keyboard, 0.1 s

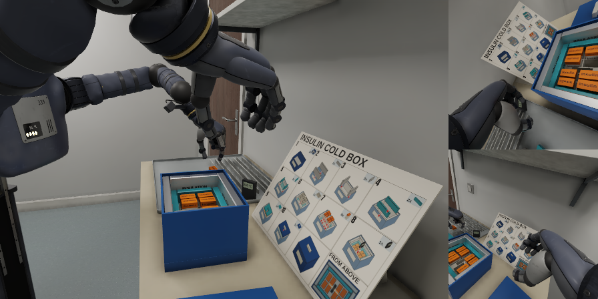R 9 65 363, 2 88 47, 85 -26 46, 44, tips 15 17 124, 21 76 125, 4 76 125, -13 76 121, -27 79 109. L -34 261 840, 4 100 6, -92 1 40, 22, tips 15 -21 124, 15 -73 125, 6 -43 74, -10 -40 66, -22 -39 60. Base. Camera 435, 0 27 96, 100 -2 0

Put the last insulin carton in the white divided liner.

R> x1 L> f3 w16 q4 x1
